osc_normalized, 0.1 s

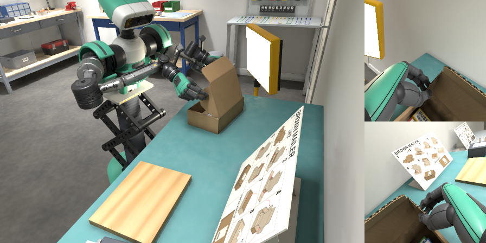R 590 -110 167, 70 44 -56, 54 -84 1, 0, tips 16 38 124, 24 54 125, 6 52 126, -10 42 56, -22 42 51. L 581 114 165, 71 -41 -57, -50 -86 0, 2, tips 16 -41 124, 23 -60 126, 6 -56 126, -10 -42 56, -22 -42 51. Base. Camera 1082 -893 616, -52 67 -53, 81 59 -5

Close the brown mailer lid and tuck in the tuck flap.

[-0.054, -0.002, -0.073, -0.007, 0.003, 0.020, 1.00, 0.000, 0.000, 0.000, 0.000, 0.000, 0.000, 0.000, 0.000, 0.000, 0.000, 0.000, 0.000, 0.000, 0.000, 0.000, -0.053, -0.002, -0.071, 0.000, 0.000, 0.000, 0.99, -0.014, 0.008, 0.005, 0.000, 0.000, 0.000, 0.000, 0.011, -0.008, 0.003, -0.009, -0.004, 0.000, 0.000, 0.000, 0.000, 0.000, 0.000]
